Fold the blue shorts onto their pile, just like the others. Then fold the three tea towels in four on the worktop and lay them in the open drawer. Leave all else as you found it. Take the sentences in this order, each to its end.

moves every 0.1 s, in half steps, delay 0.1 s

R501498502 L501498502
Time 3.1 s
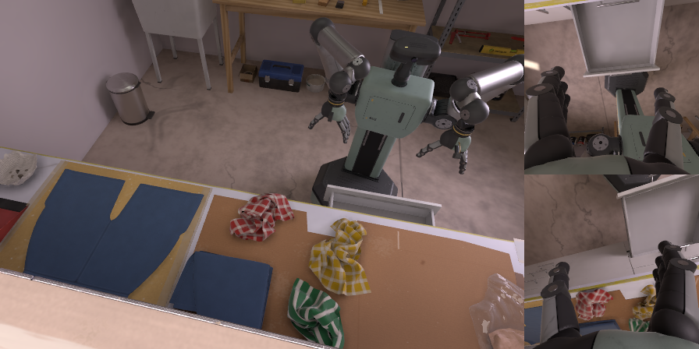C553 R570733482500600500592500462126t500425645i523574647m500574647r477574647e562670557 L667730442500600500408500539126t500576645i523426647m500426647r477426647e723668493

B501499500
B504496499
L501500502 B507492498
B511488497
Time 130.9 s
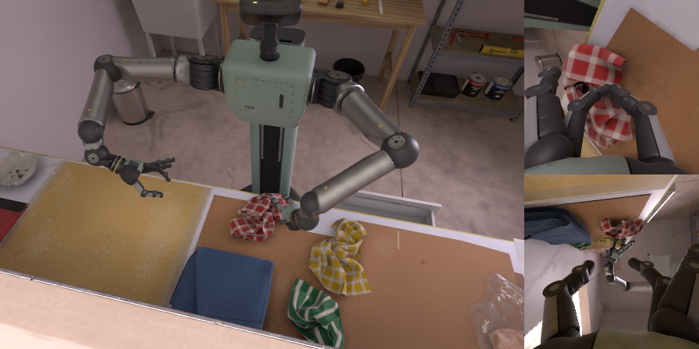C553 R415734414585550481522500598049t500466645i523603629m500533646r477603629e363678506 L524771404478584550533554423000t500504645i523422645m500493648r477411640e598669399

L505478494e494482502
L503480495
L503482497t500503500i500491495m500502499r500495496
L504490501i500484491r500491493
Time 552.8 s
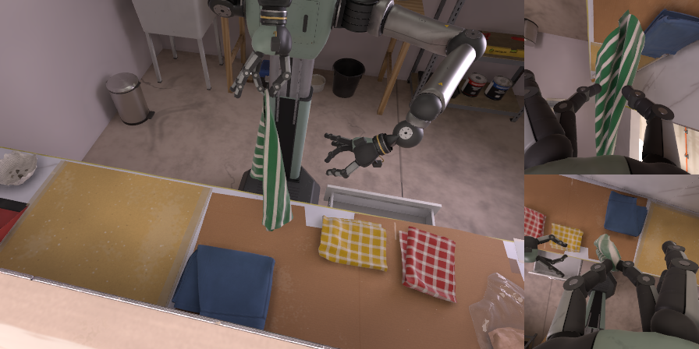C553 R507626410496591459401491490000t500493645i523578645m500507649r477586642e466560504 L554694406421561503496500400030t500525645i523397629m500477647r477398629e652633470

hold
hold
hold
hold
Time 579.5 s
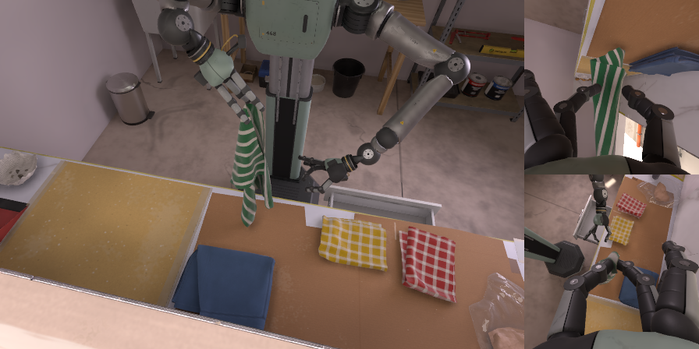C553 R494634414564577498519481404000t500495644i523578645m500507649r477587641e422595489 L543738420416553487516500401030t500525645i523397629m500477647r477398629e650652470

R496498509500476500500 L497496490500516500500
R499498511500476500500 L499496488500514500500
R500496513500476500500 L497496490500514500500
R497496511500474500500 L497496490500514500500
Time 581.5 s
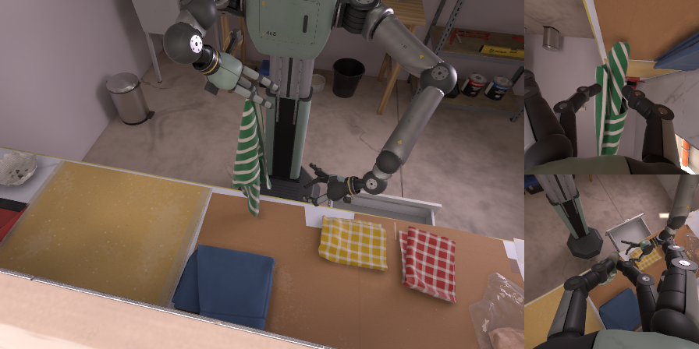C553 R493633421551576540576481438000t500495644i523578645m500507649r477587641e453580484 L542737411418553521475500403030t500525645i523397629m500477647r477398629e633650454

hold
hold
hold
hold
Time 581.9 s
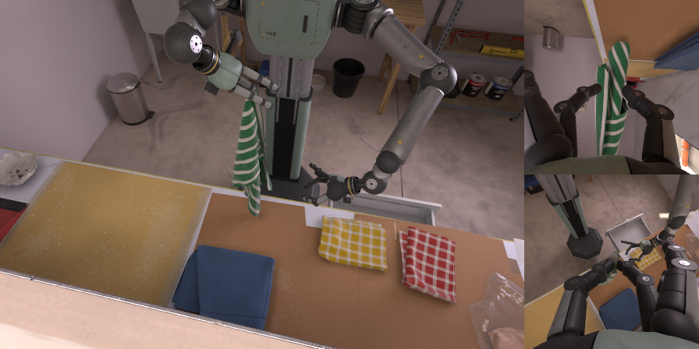C553 R493633421551576540576481438000t500495644i523578645m500507649r477587641e453580484 L541737410418553521475500403030t500525645i523397629m500477647r477398629e633650454

hold
hold
hold
hold
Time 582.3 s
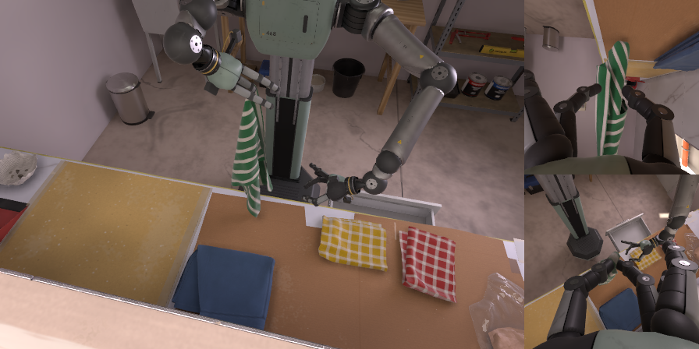C553 R493633421551576540576481438000t500495644i523578645m500507649r477587641e453580484 L541737410418553521475500403030t500525645i523397629m500477647r477398629e633650454

hold
hold
hold
hold
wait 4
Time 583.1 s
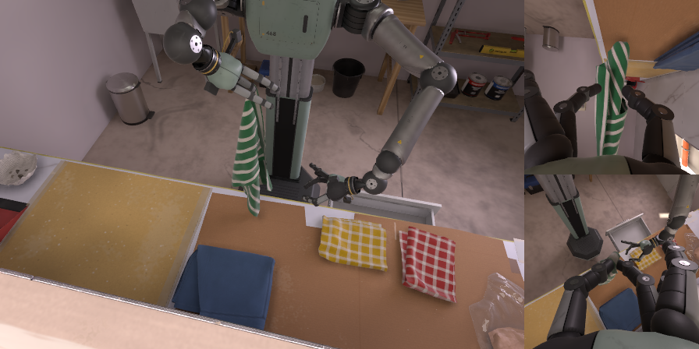C553 R493633421551576540576481438000t500495644i523578645m500507649r477587641e453580484 L542737410418553521475500403030t500525645i523397629m500477647r477398629e633650454

hold
hold
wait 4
R498498507500498500500 L497498503499502498500
R498498509500496500500e497504497 L493498504499504498500
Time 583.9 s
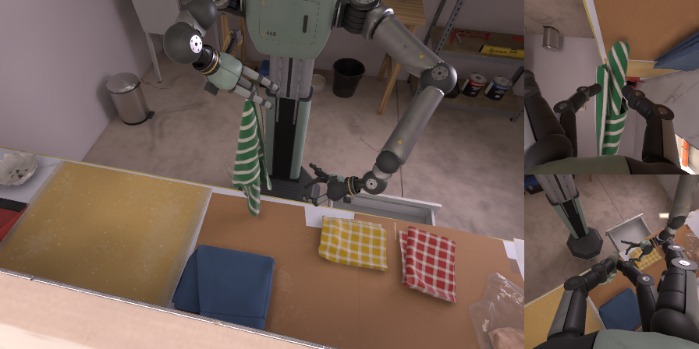C553 R493633421551576540577481438000t500495644i523578645m500507649r477587641e453580484 L542737411418553521475500403030t500525645i523397629m500477647r477398629e633650454

R497498511500492500500e496502499 L492498507500504500500
R496498514500490500500 L490500507500506500500
R499498519500488500500 L486500510499508498500
R500498521500486500500 L484500509499510498500
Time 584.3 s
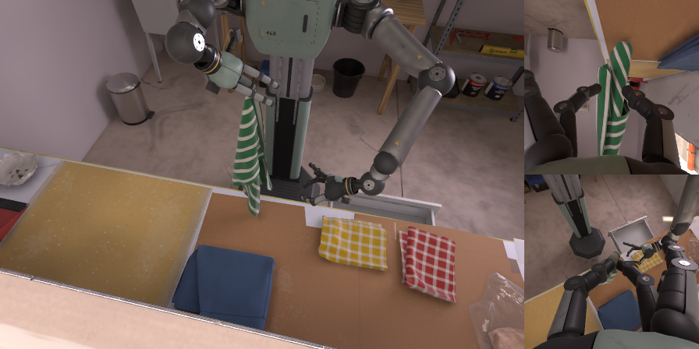C553 R493633422548576543580481443000t500495644i523578645m500507649r477587641e452579485 L540737411419553525471500404030t500525645i523397629m500477647r477398629e631649453

R500498521499484498500 L484500511500510500500
R500496521499484498500 L484500511498510501500
R500496521500484500500e506502498 L482500511498512499500
R498498521500484500500e504502499 L484500509499512498500
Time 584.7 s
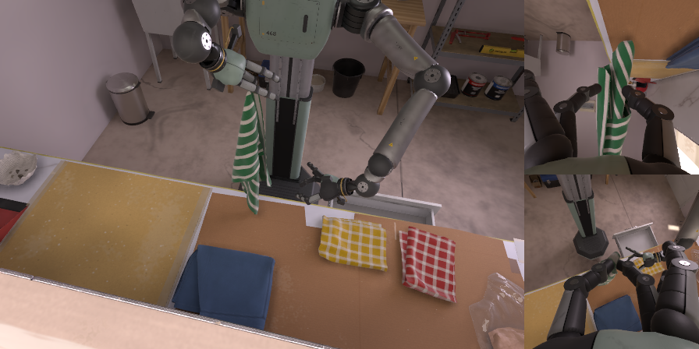C553 R493632427542576549587481455000t500495644i523578645m500507649r477587641e454577486 L536738413422554531463499407030t500525645i523397629m500477647r477398629e626649449

R498498521500484500500e508500498 L484500509499510498500
R497498520500484500500e513500496 L484500511499510498500
R500496521500484500500 L482500511500510500500
R502496520500484500500 L484500511500510500500
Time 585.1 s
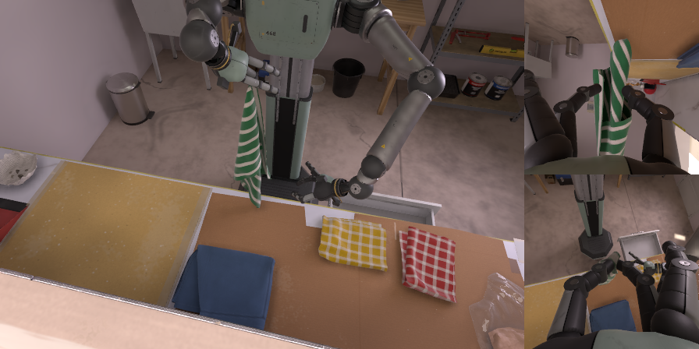C553 R493632431536576554592481466000t500495644i523578645m500507649r477587641e455575487 L533738415425554537455500410030t500525645i523397629m500477647r477398629e621648447

R500496521500484500500 L484500511499510498500
R498498521500484500500e504500499 L484500511499510498500
R500498521499484498500e498502499 L482500509500512500500
R498498521499484498500e499502498 L482500509499512498500
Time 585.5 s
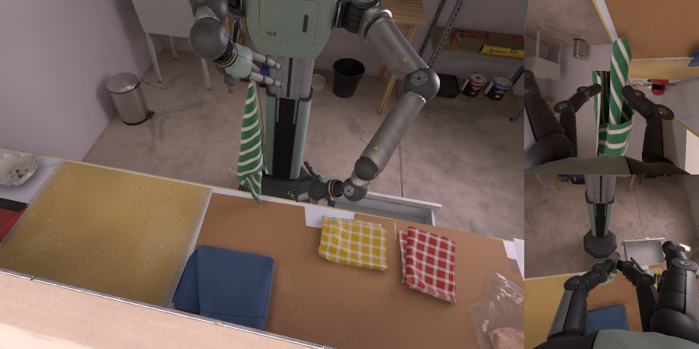C553 R493632434529576558596481477000t500496644i523578645m500507649r477587641e456574489 L530739417428555543448500415030t500525645i523397629m500477647r477398629e615648444

R498496521500484500500e501502498 L482500511499510498500
R500496521500484500500e503502497 L484500509498510501500
R501498518500486500500e503504497 L488500510498508501500
R501498516500488500500 L488498510499506498500
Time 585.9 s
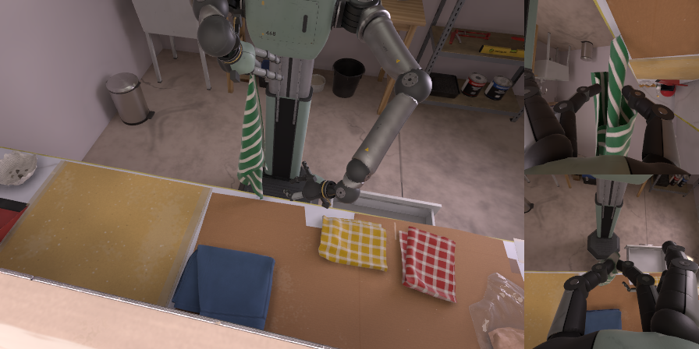C553 R493632438523577560597481487000t500496644i523578645m500507649r477587641e456573490 L527739418432555548442500418030t500525645i523397629m500477647r477398629e611648443

R500498513500492500500 L492500507499506498500
R498498509500494500500 L493498504
R498498507 L495498504500502500500
hold
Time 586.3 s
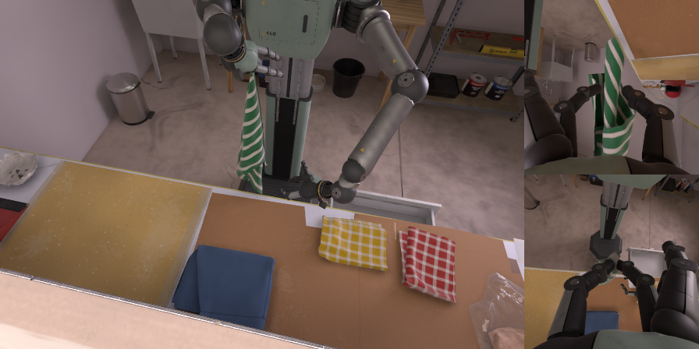C553 R493632439519577562598482493000t500496644i523578645m500507649r477587641e457572490 L525739419434556550439500420030t500525645i523397629m500477647r477398629e607647442

hold
hold
hold
hold
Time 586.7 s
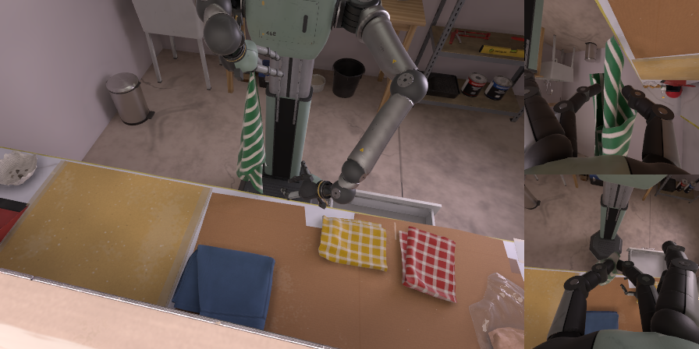C553 R493632440519577562598481493000t500496644i523578645m500507649r477587641e457572490 L525739419434556550439500420030t500525645i523397629m500477647r477398629e607647442

hold
hold
hold
hold
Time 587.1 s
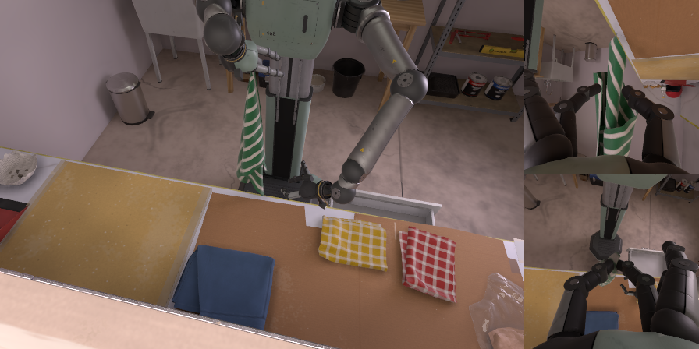C553 R493632439519577562598481493000t500496644i523578645m500507649r477587641e457572490 L525739419434556550439500420030t500525645i523397629m500477647r477398629e607647442

hold
hold
hold
hold
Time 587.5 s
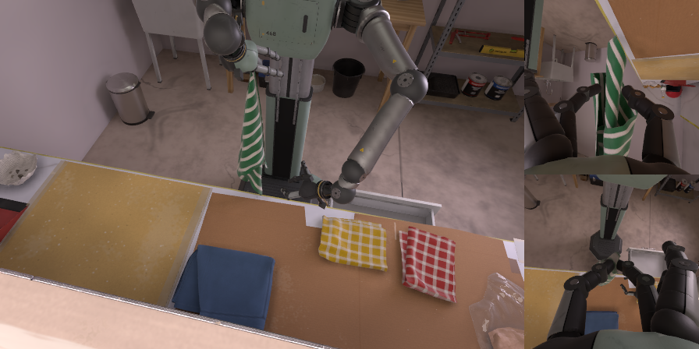C553 R493632440519577562598481493000t500496644i523578645m500507649r477587641e457572490 L525739419434556550439500420030t500525645i523397629m500477647r477398629e607647442

hold
hold
hold
hold
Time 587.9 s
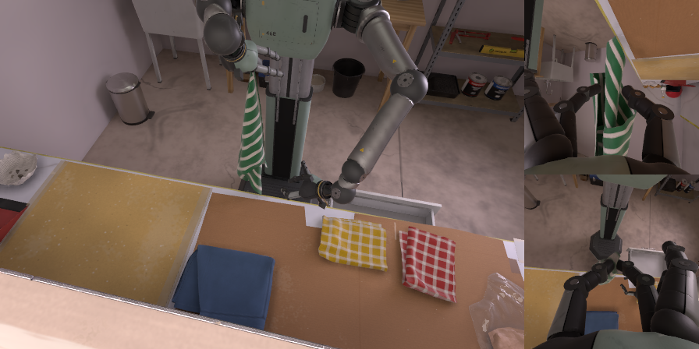C553 R493632440519577562598481493000t500496644i523578645m500507649r477587641e457572490 L525739419434556550439500420030t500525645i523397629m500477647r477398629e607647442

hold
hold
hold
hold
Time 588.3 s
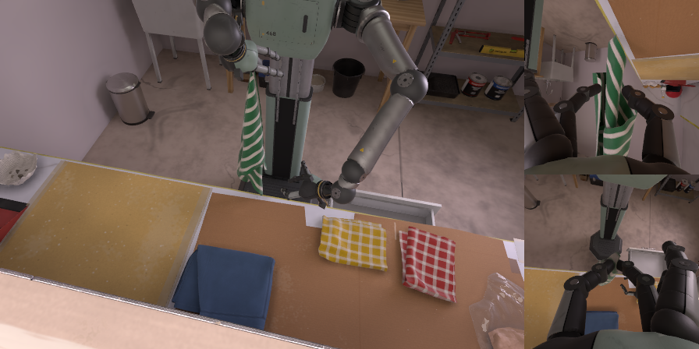C553 R493632440519577562598481493000t500496644i523578645m500507649r477587641e457572490 L525739419434556550439500420030t500525645i523397629m500477647r477398629e607647442

hold
hold
hold
hold
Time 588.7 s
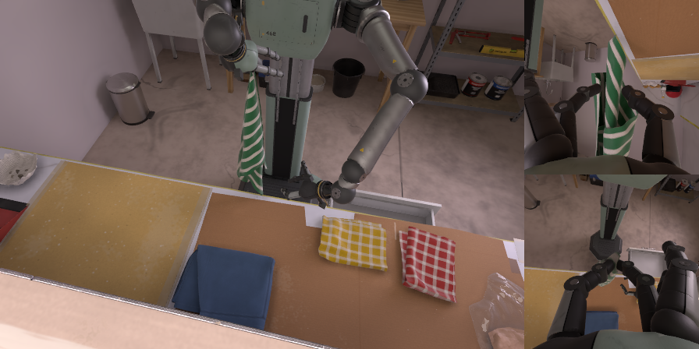C553 R493632440519577562598481493000t500496644i523578645m500507649r477587641e457572490 L525739419434556550439500420030t500525645i523397629m500477647r477398629e607647442

hold
hold
hold
hold
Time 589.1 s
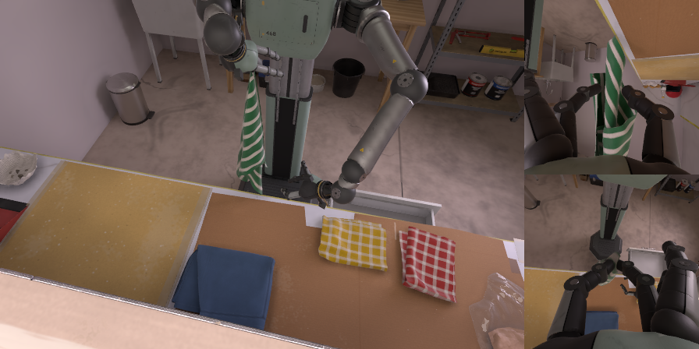C553 R493632440519577562598481493000t500496644i523578645m500507649r477587641e457572490 L525739419434556550439500420030t500525645i523397629m500477647r477398629e607647442

hold
hold
hold
hold
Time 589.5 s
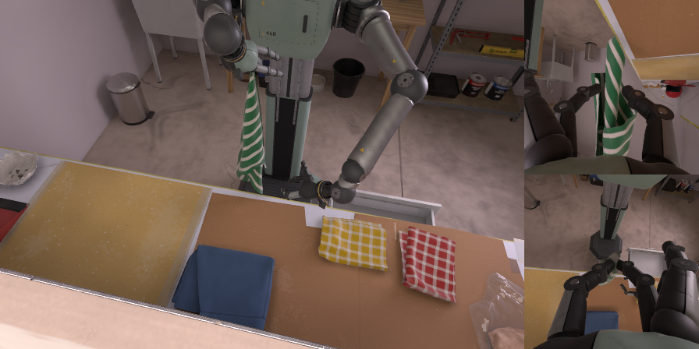C553 R493632440519577562598481493000t500496644i523578645m500507649r477587641e457572490 L525739419434556550439500420030t500525645i523397629m500477647r477398629e607647442

hold
hold
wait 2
L500498506501500502500t500499500m500502500
L499500511503500503500t500496499i500502502m500507498r500501501
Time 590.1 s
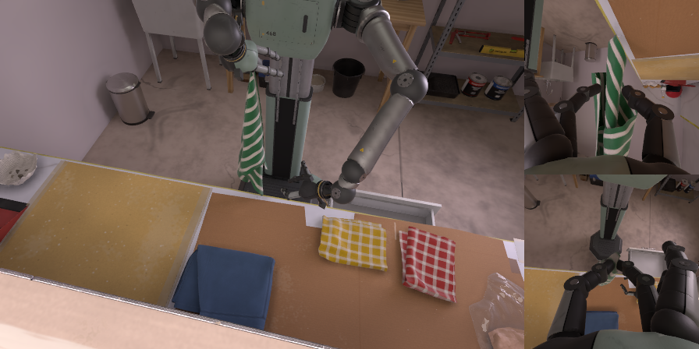C553 R493632440519577562598481493000t500496644i523578645m500507649r477587641e457572490 L525739419434556550439500420030t500525645i523397629m500477647r477398629e607648442

L499502517506502507500t500499500i500501500m500502500r500500499
L498502521507502508500t500499500i500500499
L495504524507502510500i500499499m500498501
L491504528507504510500
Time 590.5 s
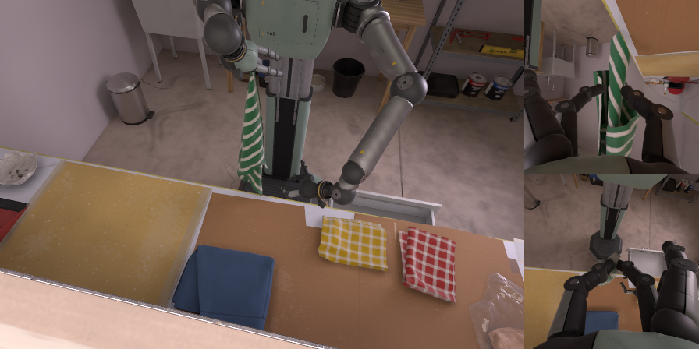C553 R493632440519577562598481493000t500496644i523578645m500507649r477587641e457572490 L525740422432551553439500421025t500523645i523399630m500480646r477400631e608650442

L488504529509504510500r500498498
L486502529510502512500
L486504529510502512500r500498498
L486504529507504510500r500495496
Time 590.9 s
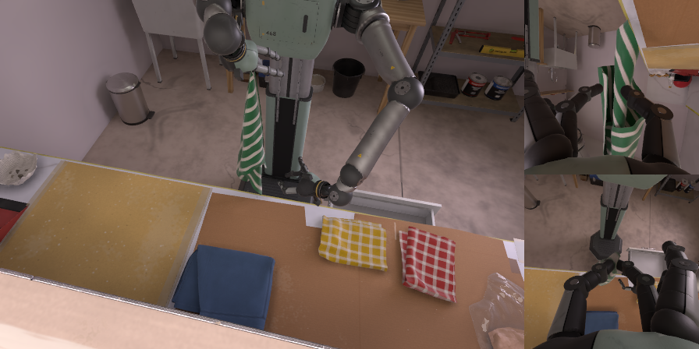C553 R493632440519577562598481493000t500496644i523578645m500507649r477587641e457572490 L523741428430541558437500423026t500523645i523397629m500480647r477402633e608655443

L482502530507504510500
L480504533509502510500
L477504534509502510500
L472502533507502510500r500498498
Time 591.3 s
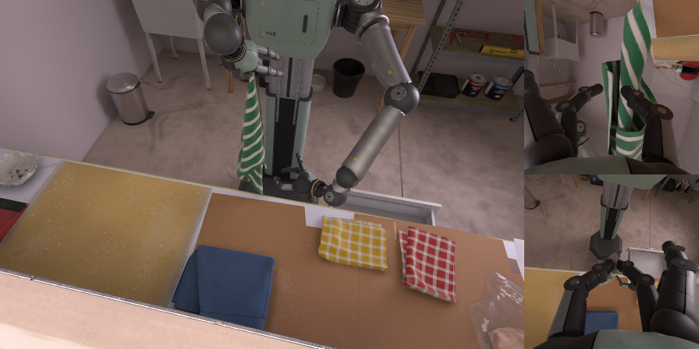C553 R493632439519577562598481493000t500496644i523578645m500507649r477587641e457572490 L519742434428532562435500424026t500523645i523397629m500480647r477399631e607661445

L474502531507502508500
L475502528506504507500
L480502523506502505500r500498498
L484500517504500505500
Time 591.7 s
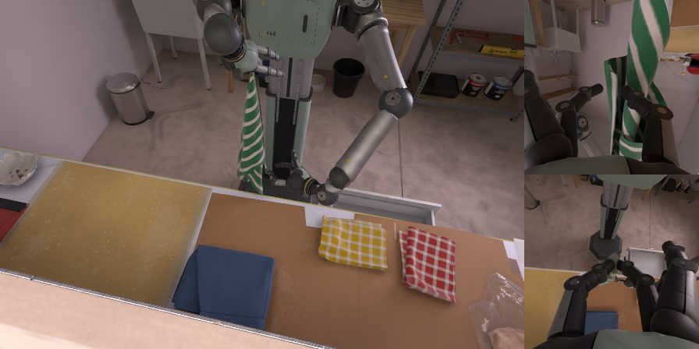C553 R493632440519577562598481493000t500496644i523578645m500507649r477587641e457572490 L514743440428523565433500426026t500523645i523397629m500480647r477399631e604666446

L491500511r500497497
hold
hold
hold
hold
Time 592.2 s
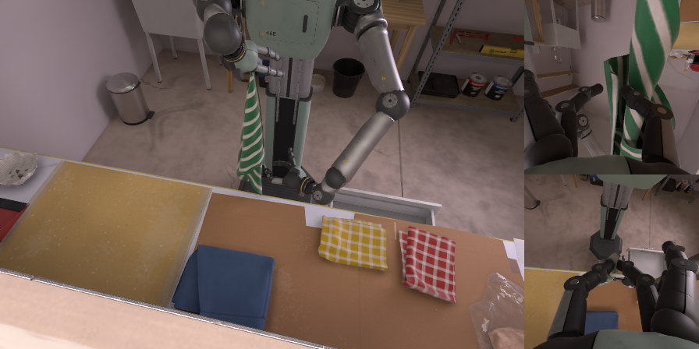C553 R493632440519577562598481493000t500496644i523578645m500507649r477587641e457572490 L512743442427521566433500426026t500523645i523397629m500480647r477399631e603668447

L497498503500502500500
L493500504500504500500
L487502506500506500500
L483502505500506500500
L481500508500506500500
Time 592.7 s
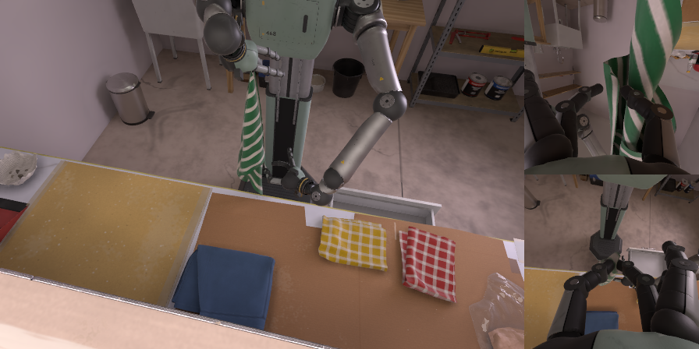C553 R493632440519577562598481493000t500496644i523578645m500507649r477587641e457572490 L510743443430520568431500428026t500523645i523397629m500480647r477399631e599668446

L482502509499506498500
L484502509499508498500
L486500508500508500500
L486500510500508500500
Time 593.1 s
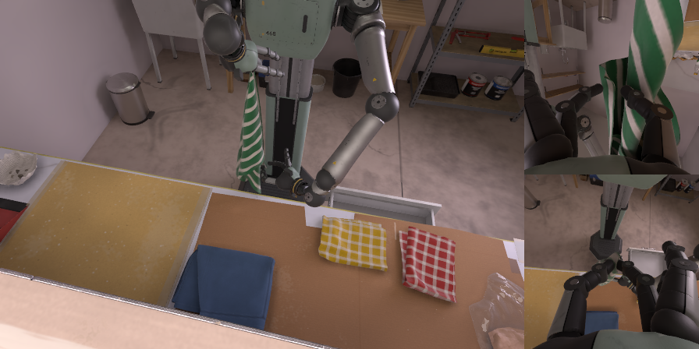C553 R493632440519577562598481493000t500496644i523578645m500507649r477587641e457572490 L507744444433521571427500431026t500523645i523397629m500480647r477399631e594669445

L487502514500506500500
L492500517498506501500
L497500520
L499500517500502500500
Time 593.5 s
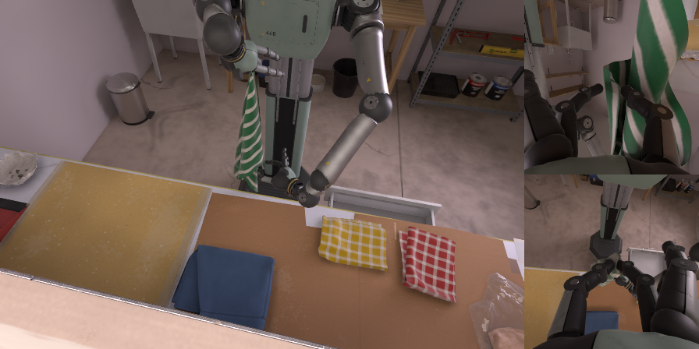C553 R493632439519577562598481493000t500496644i523578645m500507649r477587641e457572490 L504745446437521575424500435026t500523645i523397629m500480647r477399631e590669445

L501502512
L500500508
L501498504
hold
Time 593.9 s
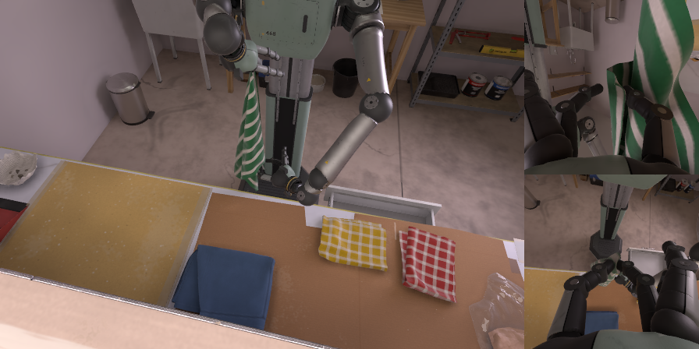C553 R493632440519577562598481493000t500496644i523578645m500507649r477587641e457572490 L504745448437521575423500436026t500523645i523397629m500480647r477399631e590669445

hold
hold
hold
L501498504
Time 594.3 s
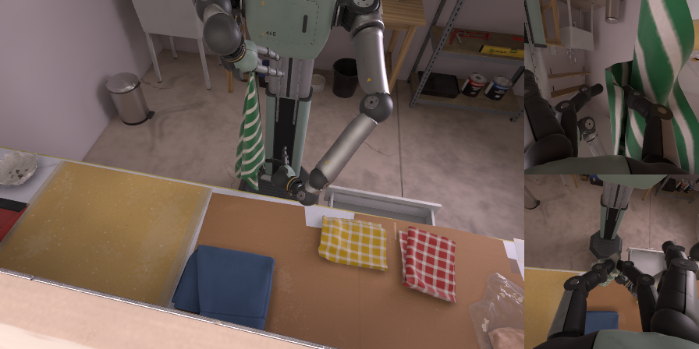C553 R493632440519577562598481493000t500496644i523578645m500507649r477587641e457572490 L504745448437521575423500436026t500523645i523397629m500480647r477399631e590669445

hold
hold
hold
hold
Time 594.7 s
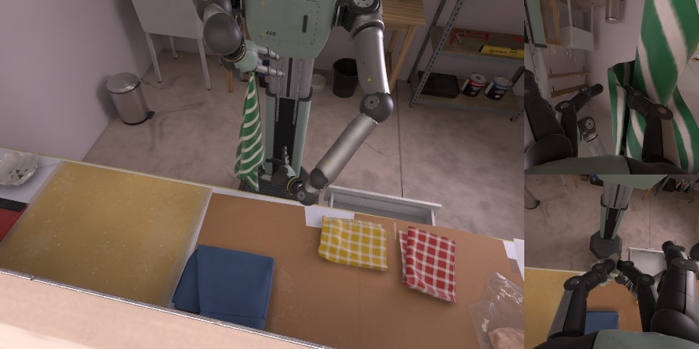C553 R493632440519577562598481493000t500496644i523578645m500507649r477587641e457572490 L504745448437521575423500436026t500523645i523397629m500480647r477399631e591669445

hold
hold
hold
hold
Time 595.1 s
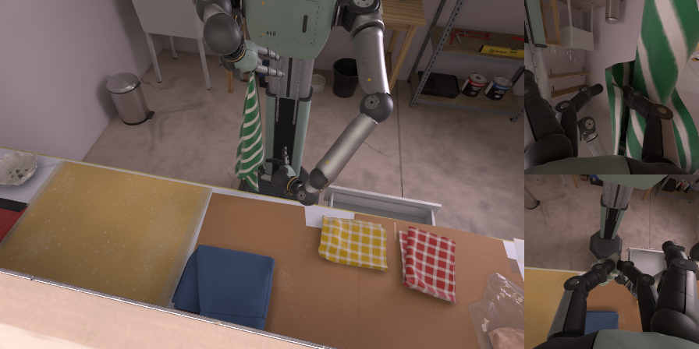C553 R493632440519577562598481493000t500496644i523578645m500507649r477587641e457572490 L504745448437521575423500436026t500523645i523397629m500480647r477399631e591669445

hold
hold
hold
hold
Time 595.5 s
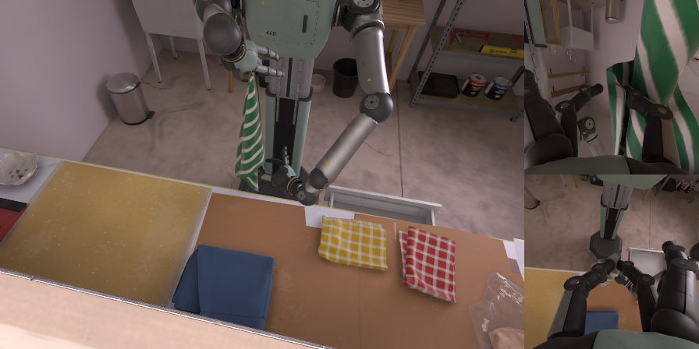C553 R493632440519577562598481493000t500496644i523578645m500507649r477587641e457572490 L504745448437521575423500436026t500523645i523397629m500480647r477399631e591669445

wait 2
L497498505
L496498507
L496498509
L496498507
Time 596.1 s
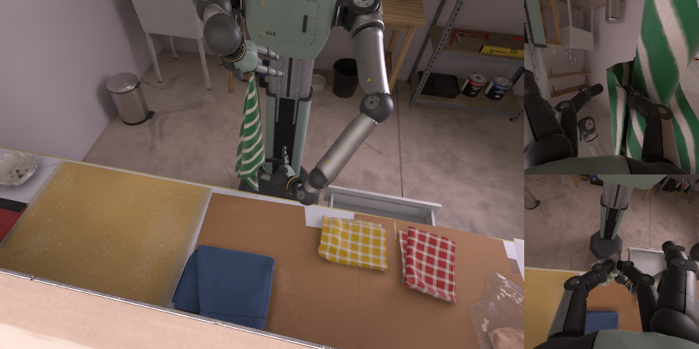C553 R493632440519577562598481493000t500496644i523578645m500507649r477587641e457572490 L504745449437521575423500436026t500523645i523397629m500480647r477399631e591669445

hold
hold
hold
hold
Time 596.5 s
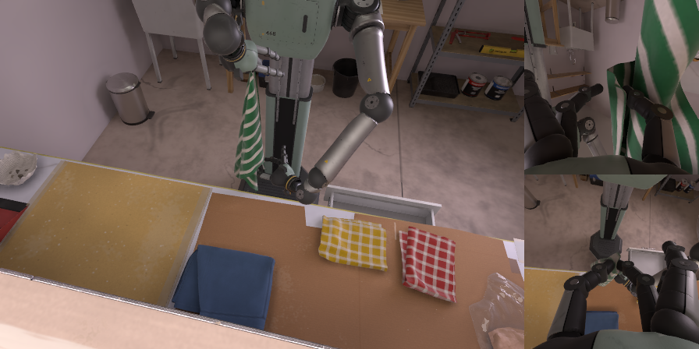C553 R493632440519577562598481493000t500496644i523578645m500507649r477587641e457572490 L503745450437521575423500436026t500523645i523397629m500480647r477399631e591669445

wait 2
Lt500497500m500504500r500498498
Lt500495500m500505500
Lm500506500
Lt500495500m500506500
Lt500495500m500506500
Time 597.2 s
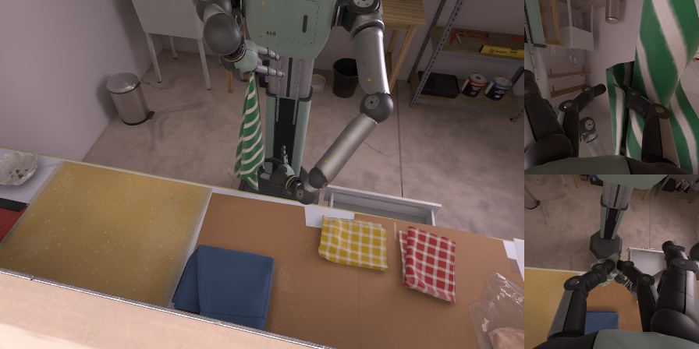C553 R493632440519577562598481493000t500496644i523578645m500507649r477587641e457572490 L503745450437521575423500436015t500518645i523397629m500485647r477400632e591669445

Lm500506500
Lt500495500m500506500
Lt500495500m500506499
Lm500506499
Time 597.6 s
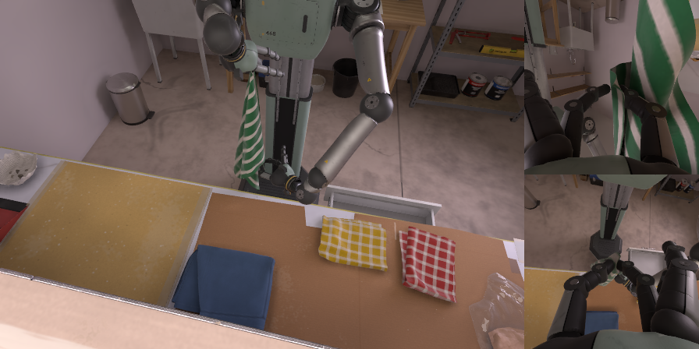C553 R493632440519577562598481493000t500496644i523578645m500507649r477587641e457572490 L503745450437521575423500436005t500514645i523397629m500491647r477400632e591669445

Lt500495500m500506500
Lt500495500
Lm500506500
Lt500493499
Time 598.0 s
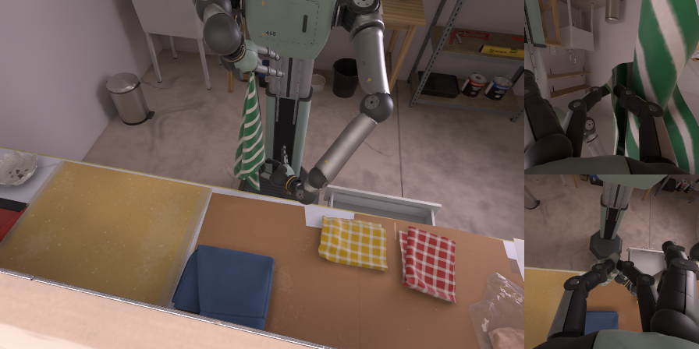C553 R493632440519577562598481493000t500496644i523578645m500507649r477587641e457572490 L503745449437521575423500436000t500512646i523397629m500494648r477400632e591669445

Lt500492497i500501501m500512495r500498498
Lt500483492i500505505m500526485r500501500
Lt500475486i500506505m500538474r500503503
Lt500473484i500506505m500540471r500505504
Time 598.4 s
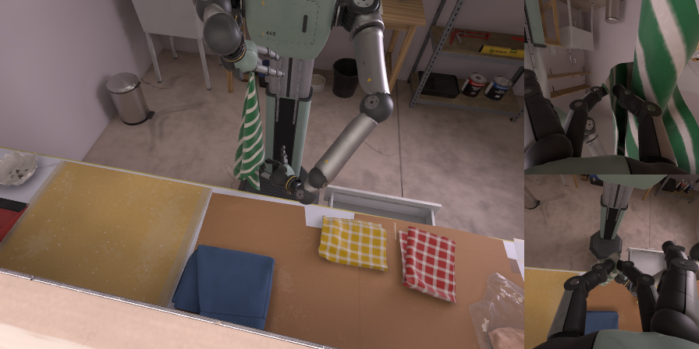C553 R493632440519577562598481493000t500496644i523578645m500507649r477587641e457572490 L503745450437521575423500436000t500510646i523400631m500494649r477403634e591669445

Li500506505r500505504
Lt500474485i500506505r500505504
Li500507505r500505503
hold
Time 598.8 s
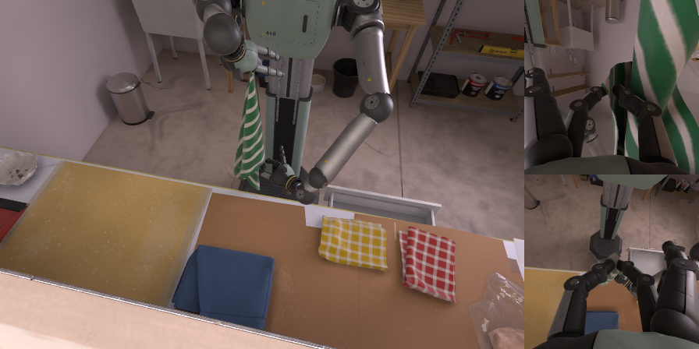C553 R493632440519577562598481493000t500496644i523578645m500507649r477587641e457572490 L503745450437521575423500436000t500510646i523407637m500494649r477408638e591669445

Lr500503502
Li500503502r500505503
Li500504502
Lr500503502
